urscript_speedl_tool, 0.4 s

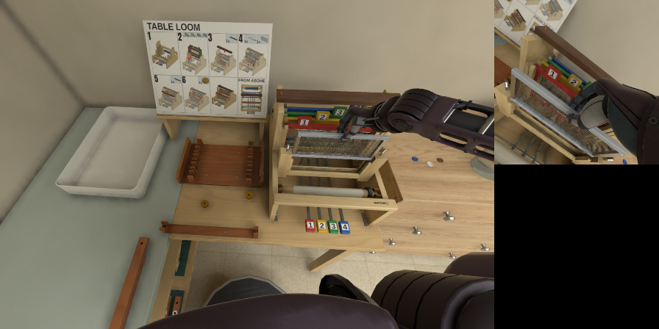R 265 437 397, -15 99 1, 1 -1 100, 5, tips 13 28 105, 21 47 105, 6 46 106, -9 36 47, -18 35 43. Base. Head -10 56. Camera 1486, 0 83 56, 100 0 0

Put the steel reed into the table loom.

speedl(in_tool([-0.003, -0.001, 0.020, -0.01, -0.01, 0.00]), a=5)
rq_move(255)
set_thumb([0.000, 0.000, 0.000])
set_index([0.000, 0.000, 0.000])
set_middle([0.000, 0.000, 0.000])
set_ring([0.000, 0.000, 0.000])
set_little([0.000, 0.000, 0.000])
set_base([0.000, 0.000, 0.000])
set_head([0.00, 0.00])
